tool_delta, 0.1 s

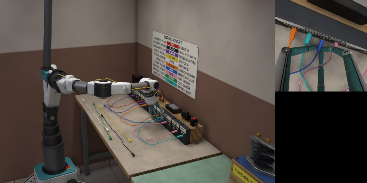R 150 946 1994, 31 95 6, 22 -1 -98, 10, tips 0 -22 199, 6 3 200, -5 2 200. Base. Camera 997, 0 34 94, 100 0 0

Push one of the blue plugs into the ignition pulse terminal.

R493500497494491511490t500505500i498500499m502499499 B500500500
